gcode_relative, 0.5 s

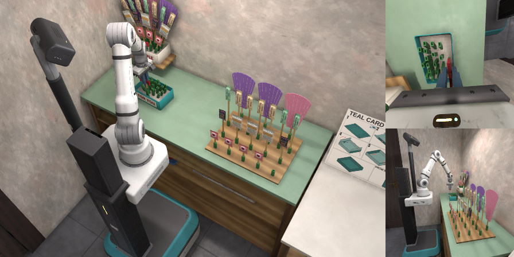R 454 244 175, 0 -1 -100, -100 8 0, 11. Base. Camera -594 -819 1566, 50 37 -78, 54 -84 -5

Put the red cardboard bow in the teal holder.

G91 G1 X-0.5 Y0.7 Z-6.1 A-0.2 B-0.5 C0.0 S7.3
